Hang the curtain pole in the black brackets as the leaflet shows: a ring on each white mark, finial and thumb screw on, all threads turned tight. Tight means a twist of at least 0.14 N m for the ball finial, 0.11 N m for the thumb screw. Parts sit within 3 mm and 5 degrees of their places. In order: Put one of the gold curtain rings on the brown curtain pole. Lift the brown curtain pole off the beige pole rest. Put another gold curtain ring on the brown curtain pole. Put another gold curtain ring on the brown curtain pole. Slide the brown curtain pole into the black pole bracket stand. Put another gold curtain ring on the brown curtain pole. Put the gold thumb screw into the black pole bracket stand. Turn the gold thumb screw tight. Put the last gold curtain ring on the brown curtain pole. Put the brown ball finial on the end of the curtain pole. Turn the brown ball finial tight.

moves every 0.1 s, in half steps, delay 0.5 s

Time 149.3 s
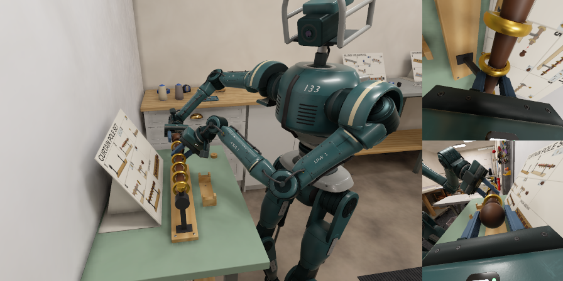C525 R461616500515500401402489485047e507569577 L463620467428568514430429489027e552610410

R499498498517500385500
R499498498517500385500
R499500498517500385500
R499500498515500386500
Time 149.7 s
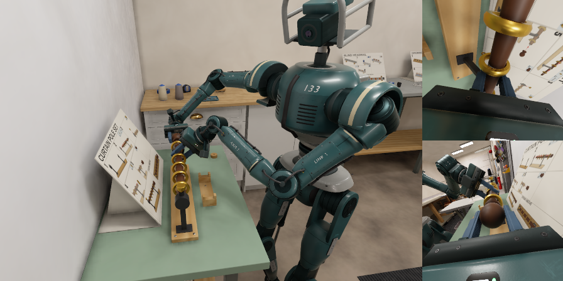C525 R461616500515500401402513485047e507569577 L463620467428568514430429489027e552610410

R499500498515500386500
R499500498516498383500
R499500498516498383500
R499500498517500385500e491494495
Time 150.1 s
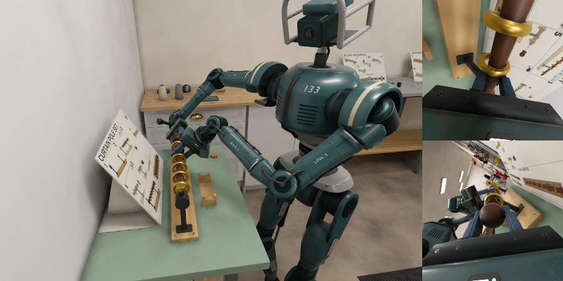C525 R461616500515500401456589494047e506568577 L463620467428568514430429489027e552610411

R499502498517500385500
R499502498516500383500
R499502498517500385500
R499502498517500385500
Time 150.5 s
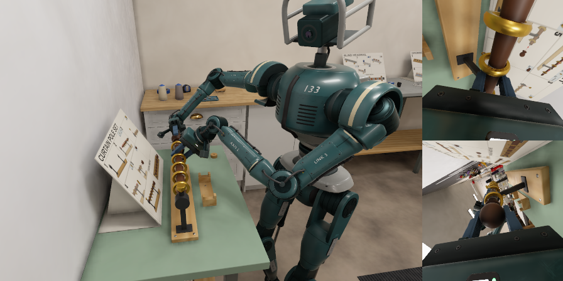C525 R462616500516500401538592506047e506568577 L463620467429568514430429489027e552610411

R499502498517498385500
R499500498517498385500
R501500497518498383500
R501500497516498383500
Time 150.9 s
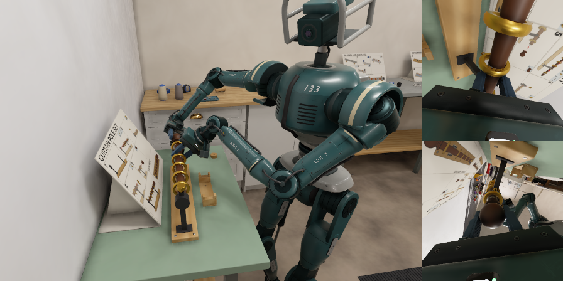C525 R461616500515499401591540513047e505567576 L463620467429569514430429489027e552610411

R502500499517498385500
R502500499517498385500e491494495
R502500499515500386500
R501500497515500386500
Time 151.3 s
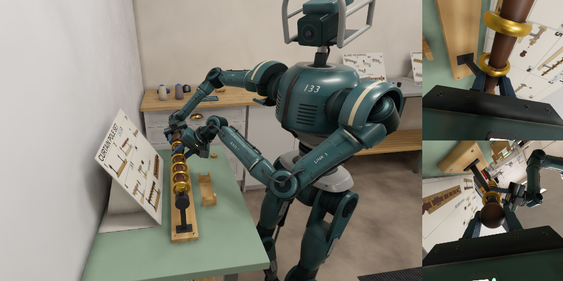C525 R461616499515500401584446512047e505566576 L463620467429569514430429489027e552610411

R502500499515500391500
R502500499508500431500
R502498499502500475500
hold
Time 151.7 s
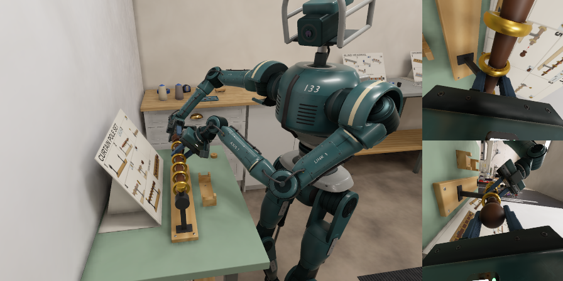C525 R461616499515500401514401502047e504565576 L463620467429569514430429489027e552610410

hold
R502500499498500501513
hold
hold
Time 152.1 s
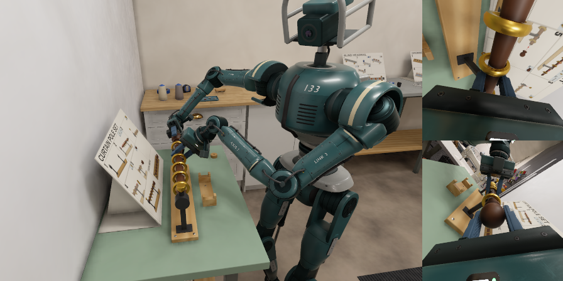C525 R461616499515500401463407494047e504565576 L463620467429569515430429489027e553610410

hold
R499500498499500507500
R499500498494500546500
R500500500488500591500
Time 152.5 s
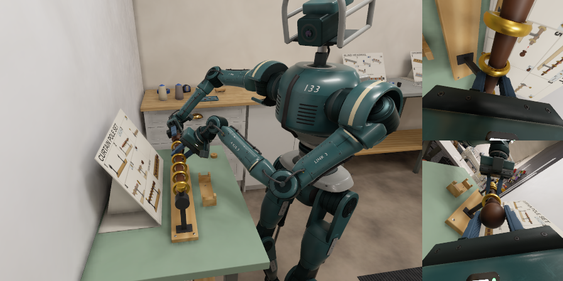C525 R461616499515500401463407495053e504565576 L463620467428568514430429489027e553610410

R500500500484500612500
R498500501483500615500
R498500501483500615500
R500500500483500615500
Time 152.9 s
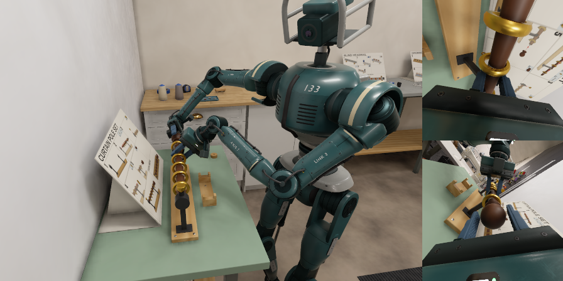C525 R461616499515500401477403497060e504565576 L463620467428568514430429489027e552610410

R500500500485502614500e498496501
R500500500485502614500
R499498498483500615500
R502500499483500615500
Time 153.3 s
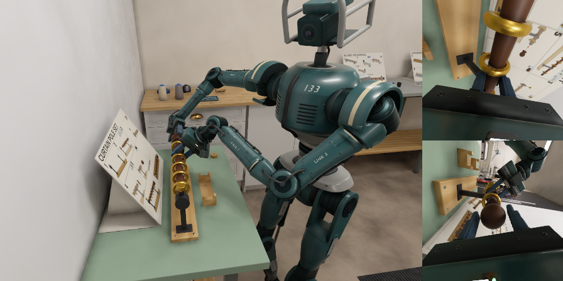C525 R461616499515499401548413508060e505566576 L463620467428568514430429489027e552610410

R500500500483500615500
R500500500483500615500
R499500498483500615500
R500500500484502617500
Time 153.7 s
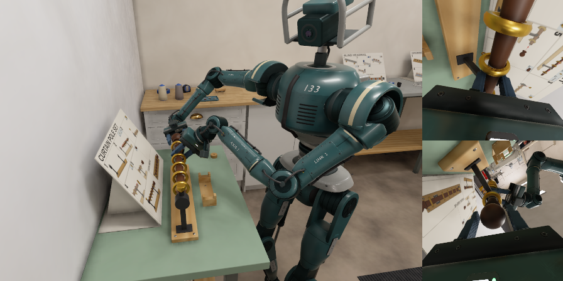C525 R461616499515500401598491515060e505566576 L463620467428568514430429489027e552610410

R500500500484502617500
R500500500485500614500
R500500500483500615500
R500500500482500613500
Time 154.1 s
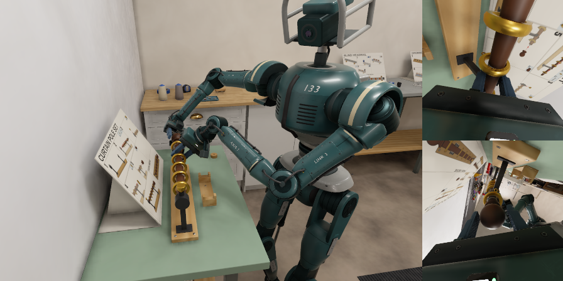C525 R461616499516499401571570511060e505567576 L463620467428568514430429489027e552610410

R500500500482500613500e497496499
R499500498483500615500
R499498498484500617500
R502500499483500615500
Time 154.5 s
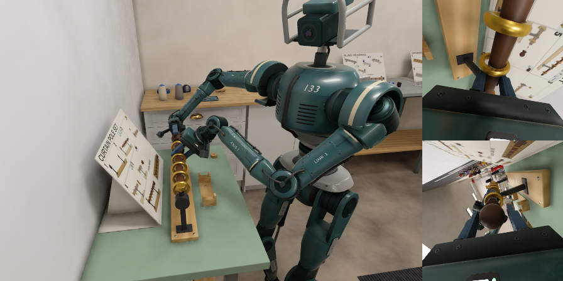C525 R461616499515500401503600501060e506568577 L463620467428568514430429489027e552610410

R500500500483500615500
R500500500484500608500
R500500500491500568500
R500500500495500524500
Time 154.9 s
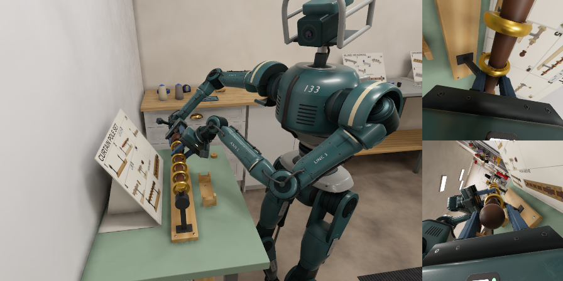C525 R461616499516500401420559487060e506568577 L463620467428568514430429489027e552610410

hold
hold
R500500500500500500484
hold
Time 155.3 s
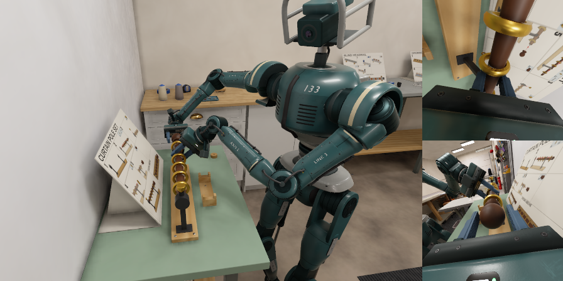C525 R461616499515500401402491485060e506568577 L463620467428568514430429489027e552610410

hold
hold
hold
hold
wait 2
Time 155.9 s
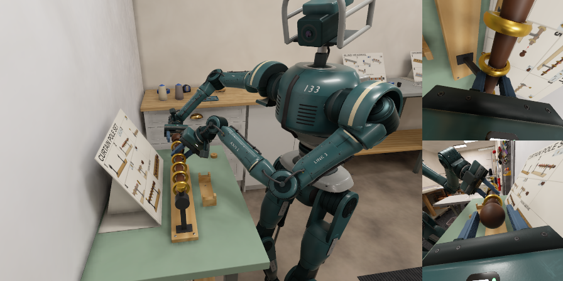C525 R461616499516499401402489485060e506569577 L463620467428568514430429489027e552610410

R501500497503500492496
R501500497507500453500
R501500497512500409500
R499500498516500388500
R499500498517500385500
R499500498517500385500
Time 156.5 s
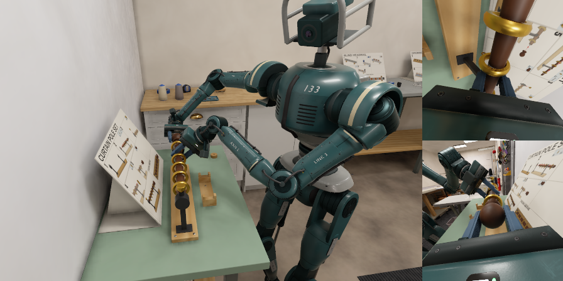C525 R461616499516499401402489485047e506569577 L463620467428568514430429489027e552610410

R499500498517500385500e497492499
R499500498517500385500
R499500498517500385500
R499500498517500385500
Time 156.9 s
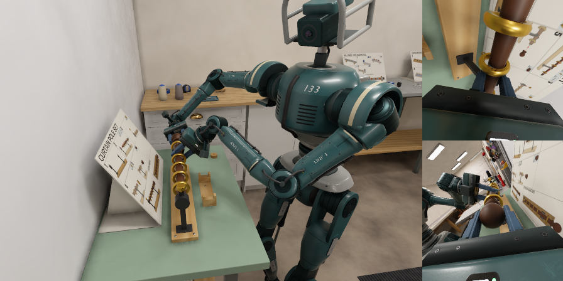C525 R461616499515500401417554487047e506568577 L463620467429568514430429489027e552610411

R499500498517500385500
R499500498516500383500
R499502498517500385500
R499502498517498385500e494494496
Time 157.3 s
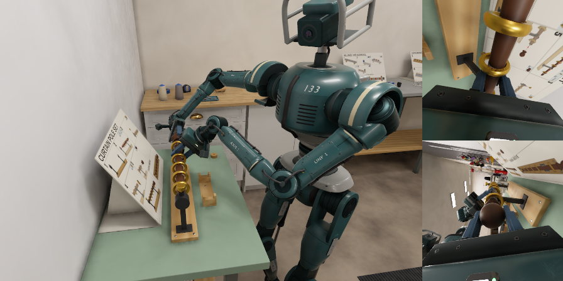C525 R462616499515500401487599498047e506567577 L463620467429568514430429489027e552610411

R499502498517498385500
R499500498517498385500
R499500498517500385500
R501500497517498385500
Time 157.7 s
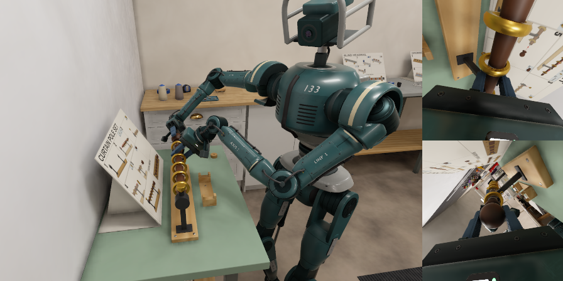C525 R461616499515500401566574510047e506567577 L463620467429568514430429489027e552610411

R501500497517498385500
R501500497516498383500
R501500497516500383500e491494495
R501500497516500383500
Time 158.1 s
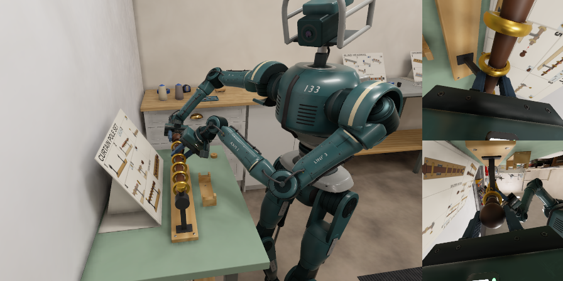C525 R461616499515500401599497515047e505566576 L463620467429569514430429489027e552610411

R501500497515498386500
R502500499515498386500
R502500499515500391500
R501500497508500431500
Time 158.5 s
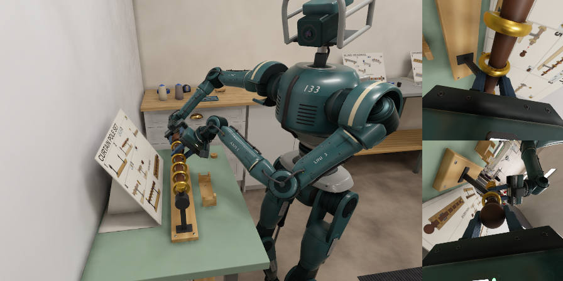C525 R461616499515500401562422509047e505566576 L463620467429569514430429489027e552610410

hold
hold
R502498499500500500500
hold
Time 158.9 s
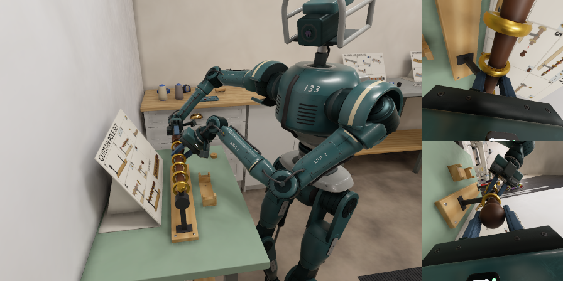C525 R461616499515500401482402497047e504565576 L463620467429569514430429489027e552610410

hold
R501500497500500500513
hold
hold
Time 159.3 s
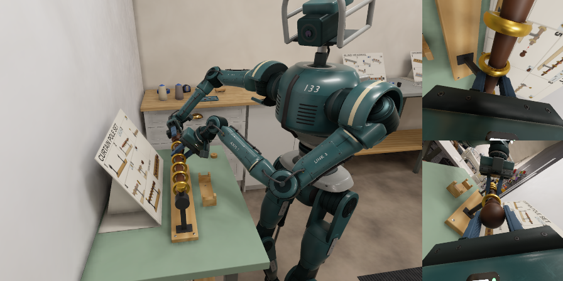C525 R461616499515500401463407494047e504565575 L463620467429569514430429489027e552610410

hold
R498500501498500510500
R498500501493500549500
R500500500488500591500
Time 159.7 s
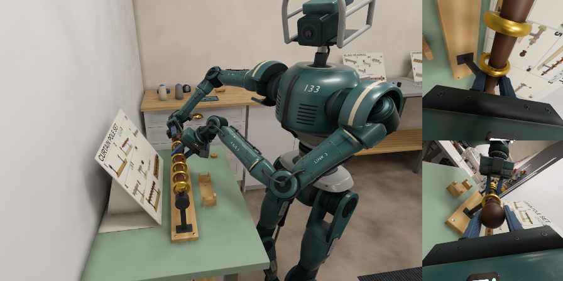C525 R461616499515500401462408494053e504565575 L463620467429568514430429489027e552610410

R502500499483500610500
R500500500483500615500
R500500500483502615500
R500500500483502615500
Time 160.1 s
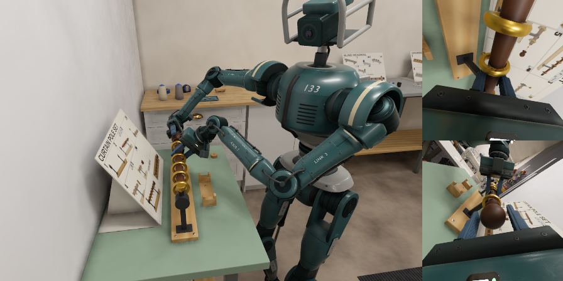C525 R461616499515500401469405496060e504565575 L463620467429568514430429489027e552610410

R500500500483500615500e497498499
R500500500483500615500
R499498498484500617500
R500500500485502614500
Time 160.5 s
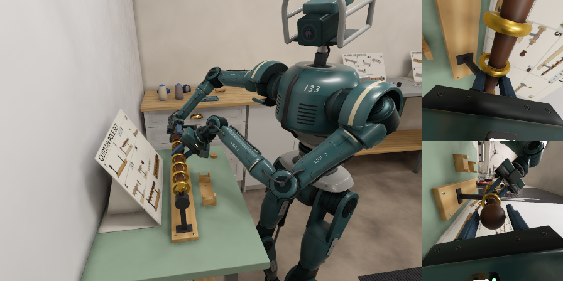C525 R461616499515500401547412508060e505566576 L463620467428568514430429489027e552610410

R500500500483502615500
R500500500483500615500
R499500498483500615500
R499500498485500614500
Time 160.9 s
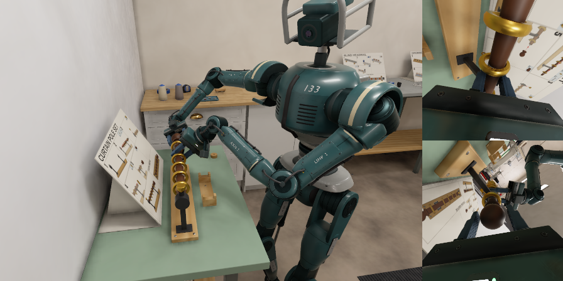C525 R461616499515499401597480515060e505566576 L463620467428568514430429489027e552610410

R500500500485500614500
R500500500483500615500
R500500500482500617500e500498500
R500500500483502615500
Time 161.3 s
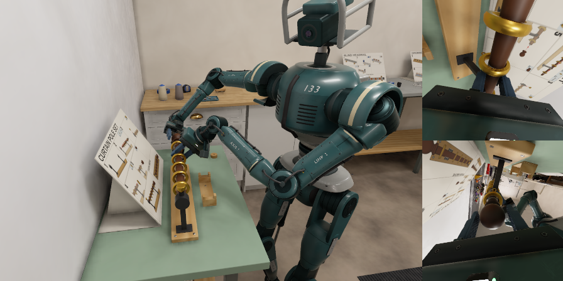C525 R461616499515499401584553513060e505567576 L463620467428568514430429489027e552610410

R500500500483502615500
R502502499483500615500
R502500499483500615500
R500500500484500617500
